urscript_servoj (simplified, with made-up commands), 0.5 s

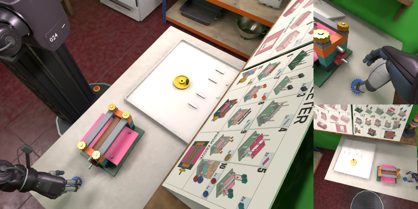R joints 5 108 -46 103 -20 16 140, 379 -427 87, 1 35 -94, 100 -9 -2, 52, tips 12 7 105, 20 71 106, 5 72 105, -8 33 55, -18 33 50. Torso joints 613. Base. Camera 717 -426 802, -22 43 -88, 92 38 -4
servoj([0.0943, 1.8922, -0.8091, 1.8037, -0.3470, 0.2797, 2.4466])
rq_move(91)
set_thumb([0.012, 0.007, 0.105])
set_index([0.020, 0.071, 0.106])
set_middle([0.005, 0.072, 0.105])
set_ring([-0.008, 0.033, 0.055])
set_little([-0.018, 0.033, 0.050])
set_torso([0.613])
set_base([0.000, 0.000, 0.0000])

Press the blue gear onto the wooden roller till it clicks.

servoj([-0.2089, 2.0619, -0.6871, 1.9933, -0.4413, -0.1260, 2.4179])
set_thumb([0.012, 0.008, 0.104])
set_base([0.000, 0.000, 0.0007])
